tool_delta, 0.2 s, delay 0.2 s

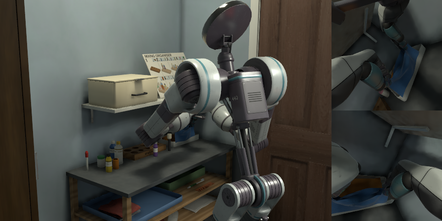R 181 582 2569, -26 94 21, -28 -28 92, 3, tips 20 47 153, 30 65 156, 6 76 153. L 83 586 2455, -37 88 29, 15 37 -92, 0, tips 21 -43 153, 30 -62 155, 6 -59 153. Base. Camera 718, 0 19 98, 100 0 0

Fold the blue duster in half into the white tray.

R503525516497502498497t502511497i499490497m500500500 L496477519503497499501t501491498i500507498m500501500 B500500500
